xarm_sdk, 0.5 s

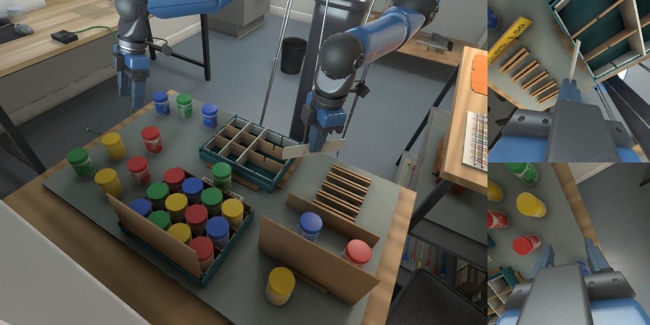R 513 -332 114, 28 -7 -96, -26 -97 0, 62. L 390 149 97, 0 1 -100, -70 -71 -1, 2. Base. Camera 899 249 546, -59 -34 -73, -53 85 4
right.set_servo_cartesian([512.6, -332.2, 113.9, -179.9, -16.9, -15.0])
right.set_gripper_position(561)
left.set_servo_cartesian([389.7, 148.8, 96.6, -179.6, 0.7, -44.7])
left.set_gripper_position(20)
base.move(0.0, 0.0, 0.0)

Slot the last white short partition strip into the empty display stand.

right.set_servo_cartesian([512.5, -332.4, 113.8, -179.9, -16.9, -15.0])
left.set_servo_cartesian([420.4, 67.3, 97.1, -179.6, 0.3, -6.9])
left.set_gripper_position(2)
